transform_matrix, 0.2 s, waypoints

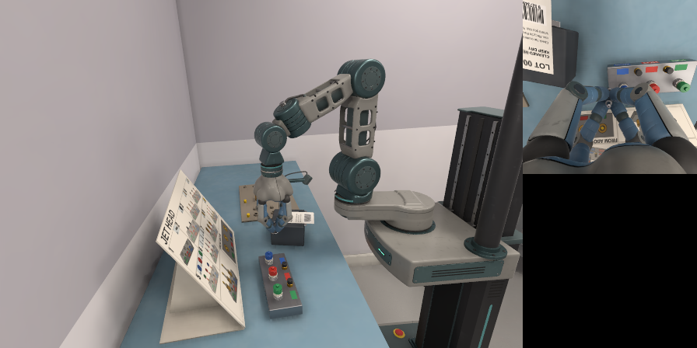R 473 38 134, 0 0 -100, 70 71 0, 8, tips 0 -14 157, 12 0 157, 0 12 157, -15 0 157. Base. Camera 521 764 568, -2 -94 -35, -100 5 -6
matrix: -0.715 0.699 0.000 0.473 0.699 0.715 0.001 0.038 0.000 0.001 -1.000 0.134; gripper: 0.008; thumb: 0.000 -0.014 0.157; index: 0.012 0.000 0.157; middle: 0.000 0.012 0.157; ring: -0.015 0.000 0.157
base: 0.000 0.000 0.000

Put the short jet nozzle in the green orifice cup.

matrix: -0.733 0.681 0.002 0.480 0.681 0.733 0.003 0.093 0.000 0.004 -1.000 0.133; gripper: 0.000; thumb: 0.000 -0.005 0.153; index: -0.002 0.000 0.150; middle: 0.000 -0.003 0.149; ring: -0.002 0.000 0.150
